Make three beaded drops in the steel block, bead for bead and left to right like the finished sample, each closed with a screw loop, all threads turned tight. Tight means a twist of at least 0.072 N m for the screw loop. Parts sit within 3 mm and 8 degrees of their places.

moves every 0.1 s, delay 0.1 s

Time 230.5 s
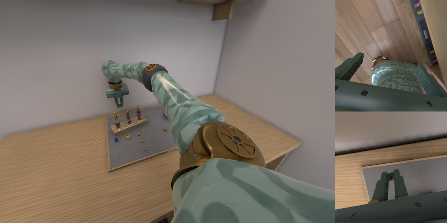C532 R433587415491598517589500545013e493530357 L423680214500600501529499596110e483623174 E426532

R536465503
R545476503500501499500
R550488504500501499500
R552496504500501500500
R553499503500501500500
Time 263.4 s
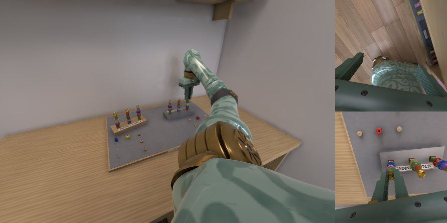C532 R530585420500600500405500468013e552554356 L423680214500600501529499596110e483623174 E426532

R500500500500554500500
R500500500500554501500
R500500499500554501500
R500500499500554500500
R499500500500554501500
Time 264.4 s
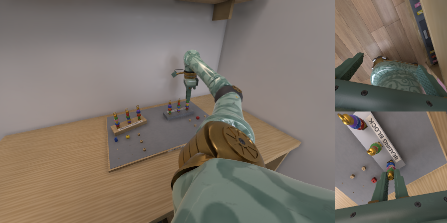C532 R530585420500600500518500598013e554551355 L423680214500600501529499596110e483623174 E426532

R500500500500554500500
R500500500500554500500e499500500
R500500500500555501500
R500500500500554501500e500500499
R500500499500554501500e500502500
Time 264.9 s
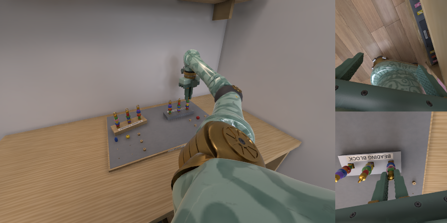C532 R531585420500600500594500534013e554551355 L423680214500600501529499596110e483623173 E426532

R500500499500554501500
R500500500500554501500e498502500
R500500500500554501500
R499500500500554501500e499501500
R500500499500554501500
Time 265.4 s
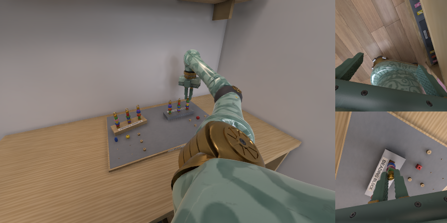C532 R531585420500600500570500429013e554551355 L423680214500600501529499596110e483623174 E426532

R500500500500554501500
R500501500500550501512
R500500500500531500500
R500500500500511500500
hold
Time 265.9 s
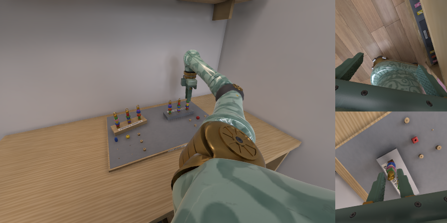C532 R530585420500600500508500400025e555549355 L423680214500600500529499596110e483623173 E426532

hold
hold
R500500499500477500500
R500499499500454500500
R501499500500448500500
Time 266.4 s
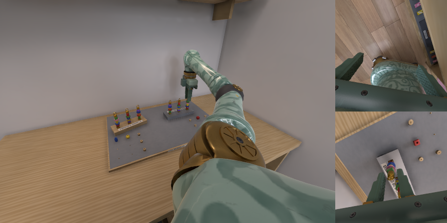C532 R530585420500600500551500414025e554551355 L423680214500600501529499596110e483623173 E426532

R501499500500448500500
R500500500500448500500
R500500500501447499500
R500499500501447499500
R500499500500447500500
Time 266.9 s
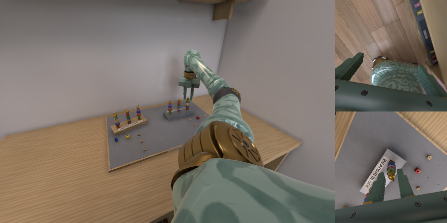C532 R530585420500600500599500486025e553554355 L423680214500600501529499596110e483623173 E426532

R501499500500448500500
R501500499500448499500
R500500499500447499500e500500500
R500499500500447500500
R500499500500448500500e500499500
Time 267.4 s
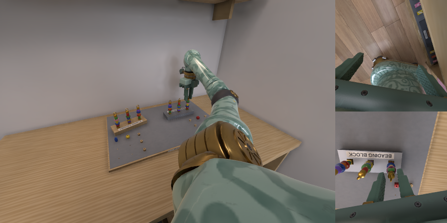C532 R530585420499600500556500583025e552555356 L423680214500600501529499596110e483623173 E426532

R500500500500448499500
R500500500500447499500e499500500
R500499500500447500500e502497499
R501499499500448500500
R500499499500447500500e501500499
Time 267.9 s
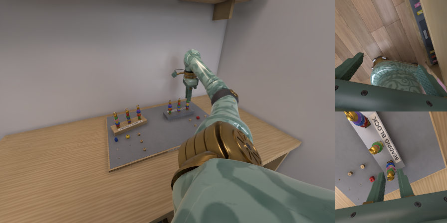C532 R531585420500600500469500595025e552555356 L423680214500600501529499596110e483623174 E426532

R500500500501447500500
R501500500501448499500e501500500
R500500500500448499500
R500499499500447500500e500499501
R500499500500447500500
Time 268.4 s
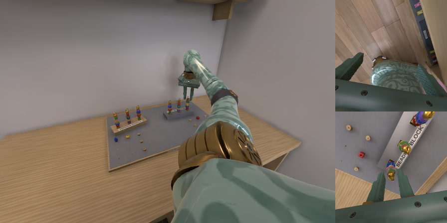C532 R530585420500600500401500515025e552555356 L423680214500600500529499596110e483623173 E426532

R501499500500447500500e500501499
R500500500500447500500e501498500
R500500499500452500500
R500499500500470500500
hold
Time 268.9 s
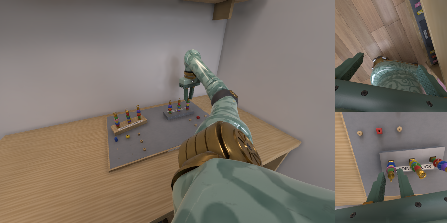C532 R530585420500600500419500441025e552555356 L423680214500600501529499596110e483623173 E426532

R501499500500498500500
hold
R500500499
hold
R500499500500501500475
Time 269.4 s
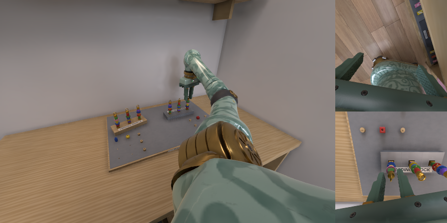C532 R530585420500600500420500441025e552555356 L423680214500600501529499596110e483623173 E426532

hold
hold
hold
R500500499501503500500
R500500499501522500500
R500500500500543500500
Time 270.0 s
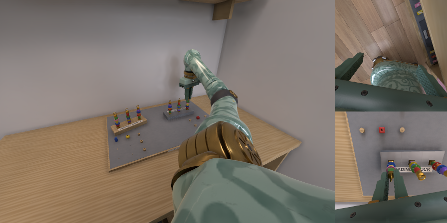C532 R530585420500600500415500447012e552555356 L423680214500600501529499596110e483623173 E426532

R500500500499551501500
R500500500500552501500
R500500499500553500500
R500500499500553500500
R500500500500553501500
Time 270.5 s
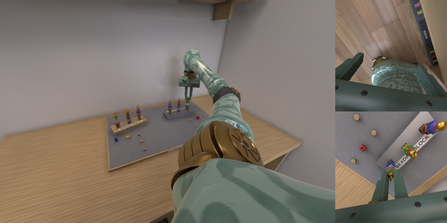C532 R530585420500600500413500549012e554552355 L423680214500600501529499596110e483623173 E426532

R500500500500553501500
R500500500500552500500e500498500
R500500500500552500500
R500500500500553501500e499502499
R500500500500553501500
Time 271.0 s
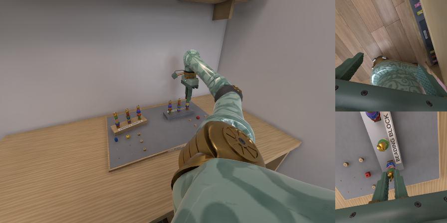C532 R531585420500600500496500600012e554551355 L423680214500600501529499596110e483623174 E426532

R500500500500553501500e500500500
R500500499500553500500
R500500499500553500500e499501500
R500500500500552501500
R500500500500553501500e499501500
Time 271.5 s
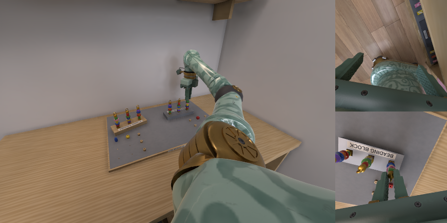C532 R530585420500600500582500557012e554551355 L423680214500600501529499596110e483623173 E426532

R500500500500553501500
R500500500500554501500
R500500499500554501500e500500499
R500500499500554500500
R500500500500554500500e498501500
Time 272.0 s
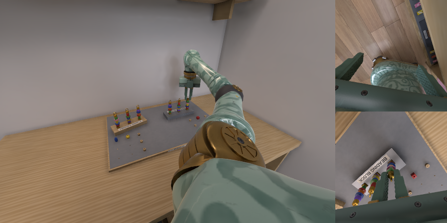C532 R530585420500600500595500470013e554551355 L423680214500600501529499596110e483623173 E426532

R501500500500552501500
R500500500500553501500e499501500
R500500500500554500500
R500500500500550500512
R500500500500530500500
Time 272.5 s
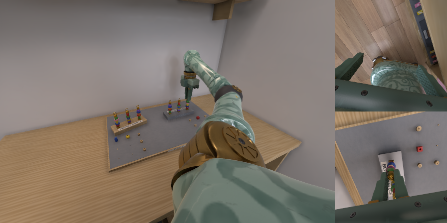C532 R530585420500600500525500403015e554550355 L423680214500600501529499596110e483623174 E426532

R500500500500510501500
R500499499
R501499499500500500500
hold
hold
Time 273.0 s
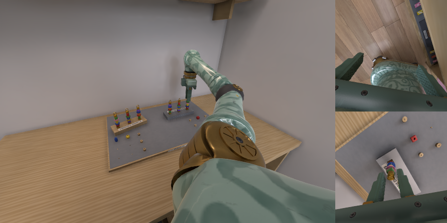C532 R531585420500600500508500400025e555550355 L423680214500600501529499596110e483623173 E426532

R500490500
R500480500
R500477499
R500478499500500500540
R501479500500500500540
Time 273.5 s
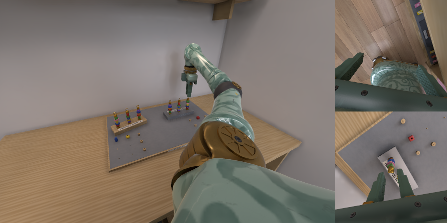C532 R531576420500600500508500400027e552547356 L423680214500600501529499596110e483623173 E426532

R500485501501500500540
R500494500500500500540
R500499500500500500540
R500500500500500500513
hold
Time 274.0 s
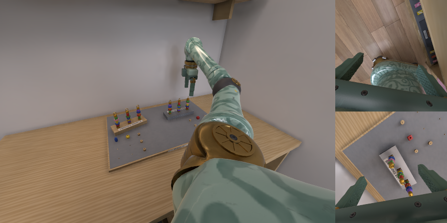C532 R530572420499600500508500400110e551545357 L423680214500600501529499596110e483623173 E426532

hold
hold
R501497500 L500497500
R502490500e503490499 L499489500e500491500
R501482499e504482499 L499481500e500482499
R501477499e503479500 L500477500e500478500
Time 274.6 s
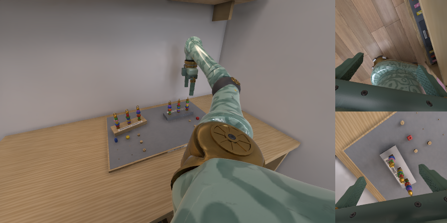C532 R529572421499600500508500400110e550544357 L421679215500600501529499596110e482623174 E427532

R501477500e501479500 L501478500e502479500
R499481500e502480500 L501482500500500500500e501479499
R499488500e502485500 L501489499e500483498
R499495500 L501496499
hold
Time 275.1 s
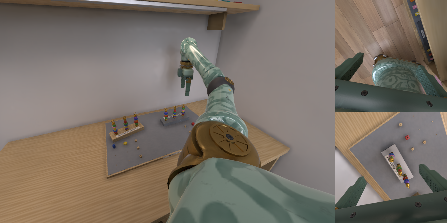C532 R525573422499600500508500400110e546544359 L417680216500600501529499596110e477623175 E426532

L500500500
hold
hold
hold
hold
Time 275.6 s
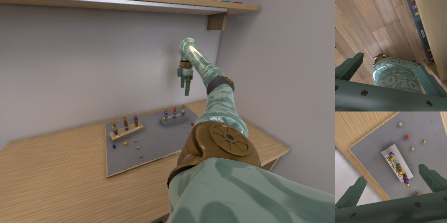C532 R525573422499600500508500400110e547544359 L418680216500600501529499596110e478623175 E426532

hold
hold
hold
hold
hold
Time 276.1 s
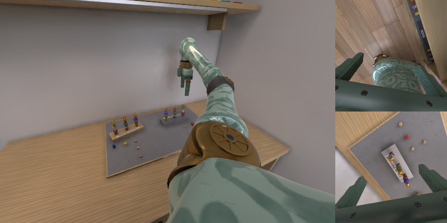C532 R525573422499600500508500400110e547544359 L418680216500600501529499596110e478623175 E426532

done
